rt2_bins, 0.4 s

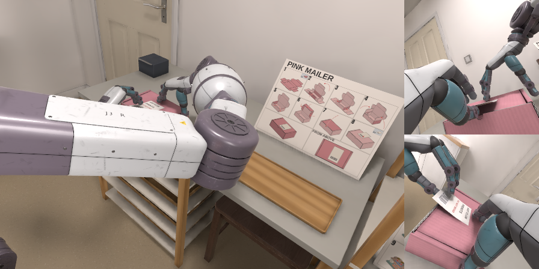R 785 -34 77, 1 17 -99, 5 98 17, 119, tips 22 -14 152, 30 129 154, 4 130 154. L 666 38 101, 81 4 -58, -55 -26 -79, 15, tips 21 -40 153, 30 -76 154, 6 -76 154. Base. Camera 135 -665 641, 64 47 -60, 64 -76 9

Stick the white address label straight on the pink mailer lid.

0 128 128 128 128 128 128 0 128 128 128 128 128 128 130 128 129 128 128 128 128 128 128 224 128 127 129 128 128 128 128 128 128 128 128 128
